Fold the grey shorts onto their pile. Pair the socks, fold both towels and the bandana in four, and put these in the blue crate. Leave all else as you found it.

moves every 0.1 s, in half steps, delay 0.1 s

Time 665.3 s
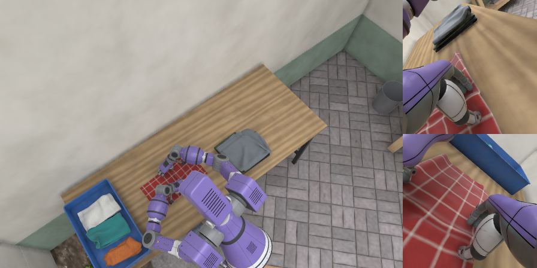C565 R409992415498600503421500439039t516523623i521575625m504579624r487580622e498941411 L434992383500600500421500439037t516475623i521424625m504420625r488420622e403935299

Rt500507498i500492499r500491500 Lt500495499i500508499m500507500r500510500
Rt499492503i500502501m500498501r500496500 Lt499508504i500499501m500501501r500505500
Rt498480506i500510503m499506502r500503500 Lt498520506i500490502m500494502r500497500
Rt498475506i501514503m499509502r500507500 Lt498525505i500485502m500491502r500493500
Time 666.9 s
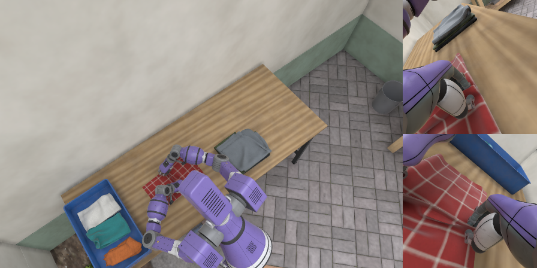C565 R409993415498600502421500439002t518548616i521562622m504568622r487571622e498941411 L434993383500600500421500439001t517451615i520438622m504433622r488428622e404936299

R501506502t499492505i500500502m500500502 Lt499509505i500500501r500505500
R501508502t499492504r500496500 L499508498t499509504i500498501r500504500
Rt499494502i500502501 Lt499507503i500498502r500503500
Rt499493502i500504501m500501501r500501500 Lt499507503i500496502m500498502r499500500
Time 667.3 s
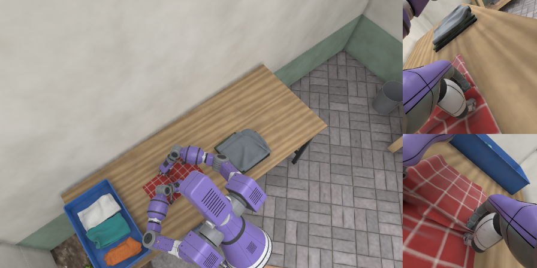C565 R409992415498600502421499439008t516540621i521561624m504566624r487565622e498941411 L434993383500600501421500439007t516459621i520439623m504435623r488435622e404936299

Rt499489502i500507501m500503501r500504500 Lt499511503i501494502m500496502r500496500
Rt499486502i500508502m500504501r500506500 Lt499513502i501492502m500495502r500493500
Rt499486502i500508502r500505500 Lt500514502i501492502
R503508500t500487502i500507502m500504501 Lt500513501i500492501m500495501
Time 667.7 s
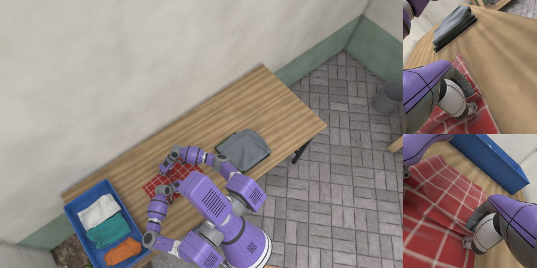C565 R409992415497600502421499439017t515533623i521564624m504567624r487567622e498941411 L434992383500600501421501439016t515466623i521436624m504434624r487433622e404936299

Rt500490502i500507502 L499510498t500511501i500492501m500495501
Rt500492501i500507501m500502501 Lt500510501
Rt500499501i500501501m500498501r500498500 L499508498t500502501i500499501m500500501r500503500
R501510502t501506499i500497499m500499499r500494500 Lt501491499i500503500m500502500r500506500
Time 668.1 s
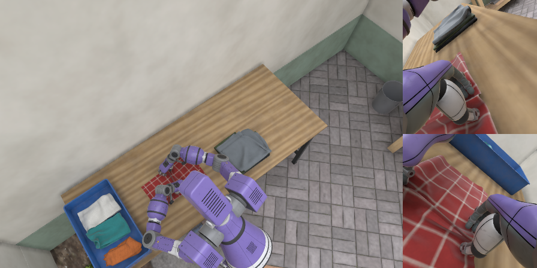C565 R409992415498600502421500439031t515523624i521568625m504571625r487570622e498941411 L434992383500600501421500439031t514477624i521431625m504431625r487430622e404936299

R501508502t502516497i500492498m500496499 Lt502478495i500510498m500505499r500505500
Rt502524493i500487496m500494498 Lt504468489i499516495m500508497
Rt503526491i500486496m500493498r500498500 Lt503472488i499517495m500509497r500502500
Rt503524489i500485495m500492497r500498500 Lt502484493m500507499r500503500
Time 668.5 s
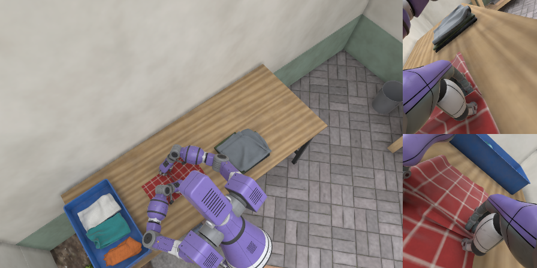C565 R409992415498600502421500439013t516536622i521562624m504567624r487564622e498941411 L434992383500600500421500439006t516458620i521439623m504435624r487435622e404936299

R500504500t502514494i499490497m500495499r500497500 L497506500t501491497i500508498r500503500
R500506500t501510497i499491498r500497500 L497508500t501495499i500507499m500503500r500503500
Rt500506499i499493499m500499501r500497500 Lt500498500i500506499r500504500
R501508502t500502500i500495499r500497500 Lt500502502i500503500m500502500
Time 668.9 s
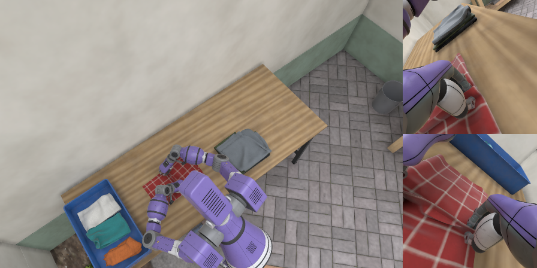C565 R409992415498600502421500439001t516544620i520559623m504561623r487562622e498941411 L434992383500600500420500439000t517455619i520440624m504439624r487438622e404936299

R501510502t500501501i500496500r500496500 Lt499502502r500503500
Rt500499501i500497500m500500501 L499510498t499502502i500502500
Rt500501500m500499500 Lt500498500i500503500m500502500r500502500
R501510502t501509497i500493498m500497500r500498500 Lt501490496i500507498m500504499
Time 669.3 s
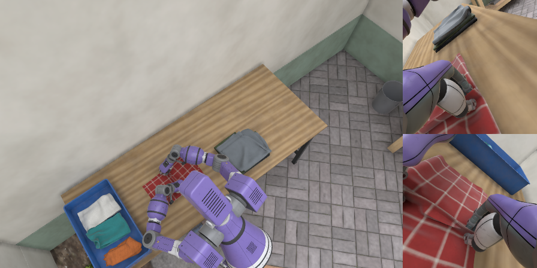C565 R409992415498600502421499439002t516542622i521557624m504561624r487558622e498941411 L434992383500600501421501439002t516458622i520442624m504440624r487442622e404936299

R501508502t502515493i500489496m500495498 Lt502484493i500510497m500505499r500502500
Rt503525487i499483493m501492497 Lt503476488i500515494m501508497
Rt504527485i499481492m501492496 L498508497t504474486i499517493m501508497
Rt504528484i499480491r500499499 Lt504471484i499519492m501509496r500501500
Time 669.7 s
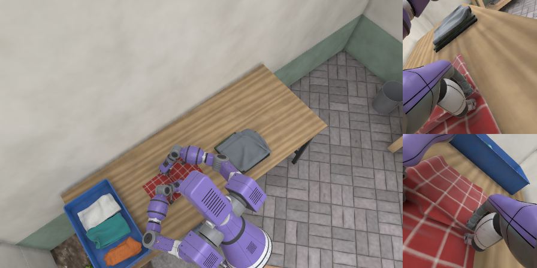C565 R409992415498600502421499439000t516543621i521557624m504559624r487557622e498941411 L434992383500600501421501439000t516457622i521442624m504443624r487444622e404936299

Rt504529484m500491497r500498499 Lt504471483r500501500
Ri498479491 Lm500509496r500502500
Lt504470483i495519492
Rt505530483i501478490m500490495r500498500 L499510498m500510496
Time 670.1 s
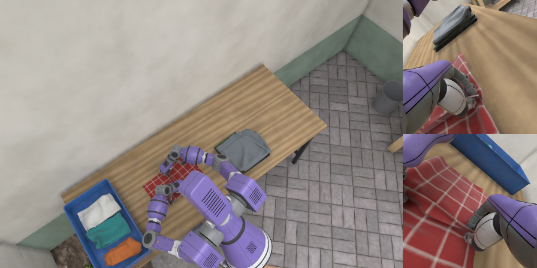C565 R409992415498600502421500439000t515543621i519558624m504558624r487556621e498941411 L434992383500600501421500439000t517456621i525444624m505443624r487445622e404936299

Ri503477490 Li496519491
Lt507470483i502520491r500501500
hold
Rr501498500 L500510497t507470483
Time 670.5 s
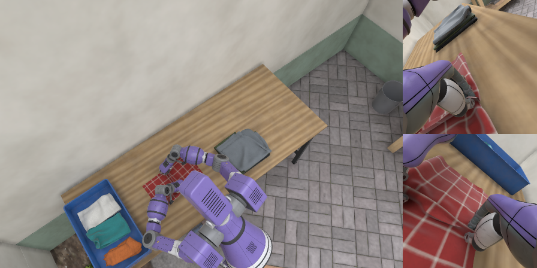C565 R409992415498600502421500439000t515544621i518558625m503558624r487554622e498941411 L434992383500600501421500439000t513456621i519443624m504443624r487446622e404936299

hold
hold
R503500500 L499500498
R503484500 L500484497
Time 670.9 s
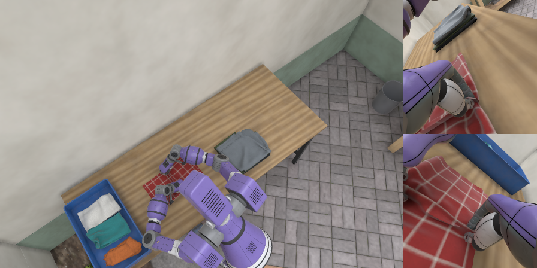C565 R409992415498600502421500439000t515544621i519558625m503558624r488553622e498941411 L434992383500600500421500439000t512456621i517443624m504443624r487447622e404936299

R501468502t505530483 L500468497
R501456502m502490496 L500456497
R500454500 L502452499
R498448501 L503446500
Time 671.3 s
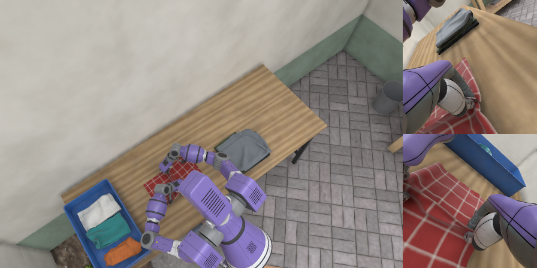C565 R410985415498600503421500439000t516544621i519558625m504558625r488553622e499940413 L434985383500600500421500439000t512456621i517443624m504443624r487447622e402933298

R501446502i500476489 L502446499
R501446502m500489495 L500444500
R498446501t504530483 L500444500i502521491
R497446500 L500446500
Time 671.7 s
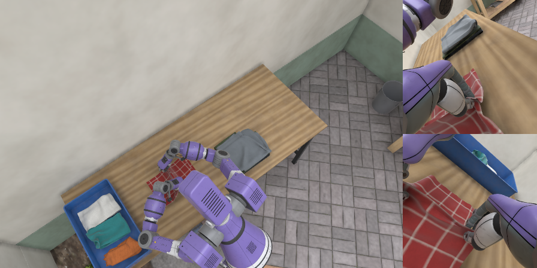C565 R410973415498600503421500439000t517544621i523557625m505558625r488553622e499936415 L434973383500600500420500439000t512456621i518443624m504443624r487447622e400929298

R499444498t504530483r500499500 L500446500e488470507
R500446500i496476489 L502446499497500500500m500511495r500501500
R501446502 L502446499
R498446501m500490495 L503446500t506470482m500511495r500502499
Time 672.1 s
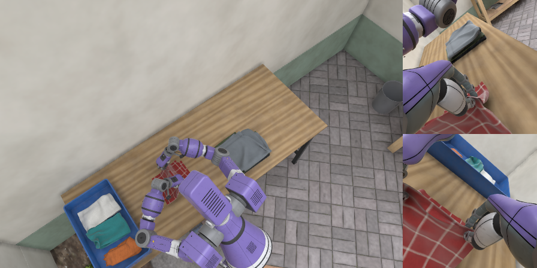C565 R410961415498600502421500439000t517545622i523558626m505556625r488552622e498932418 L434961383500600499421499439000t515455621i524444625m504444624r487447622e397923300

R498444501t504530482i496475489 L500444500
R498444501m500490495r500499500 L500444500
R498446501t504531482 L502446499
R498442501m501490495 L503444500
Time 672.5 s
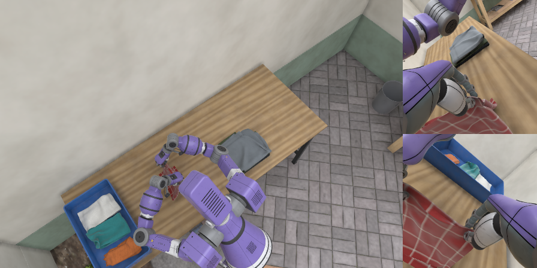C565 R410949415498600502421500439000t517545622i523557626m504555624r488551622e496927419 L434949383500600499421499439000t515455621i524444625m504445624r487448622e396918301

R498444501i496475488 L500448500
R498444501i496474488r500499500 L500446500e493468508
R498450501 L502450499e495468507
R498454501 L502456499
